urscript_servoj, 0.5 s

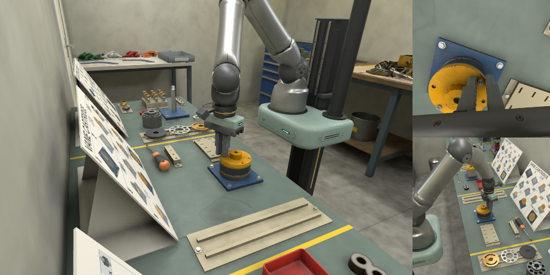R joints 10 38 43 114 -39 43 -147, 463 193 79, 0 0 -100, 41 -91 0, 13. Torso joints 515. Base. Camera 816 794 447, -40 -81 -42, -90 43 2
servoj([0.1681, 0.6717, 0.7543, 1.9903, -0.6789, 0.7495, -2.5639])
rq_move(226)
set_torso([0.515])
set_base([0.000, 0.000, 0.0000])

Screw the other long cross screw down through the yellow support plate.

servoj([0.1715, 0.6758, 0.7596, 1.9896, -0.6845, 0.7529, -2.5939])
rq_move(255)
